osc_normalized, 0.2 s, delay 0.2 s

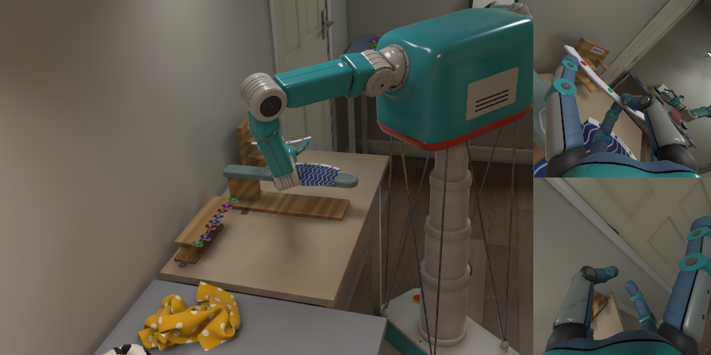R 523 -161 246, 94 34 -9, -9 -3 -100, 18, tips 0 -16 123, 96 0 108, 0 16 123, -92 0 112. L 303 416 217, 88 -48 0, -1 -1 100, 0, tips 0 6 122, 76 0 122, 0 -5 123, -76 0 122. Base. Camera -1120 1215 988, 78 -40 -48, -50 -86 -10

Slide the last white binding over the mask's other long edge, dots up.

[0.000, 0.000, 0.000, 0.000, 0.000, 0.000, 0.70, 0.000, 0.000, 0.000, 0.000, 0.000, 0.000, 0.000, 0.000, 0.000, 0.000, 0.000, 0.000, -0.302, 0.139, -0.049, -0.003, -0.007, -0.218, 0.99, 0.000, 0.000, 0.000, 0.000, 0.000, 0.000, 0.000, 0.000, 0.000, 0.000, 0.000, 0.000, 0.000, 0.000, 0.000]
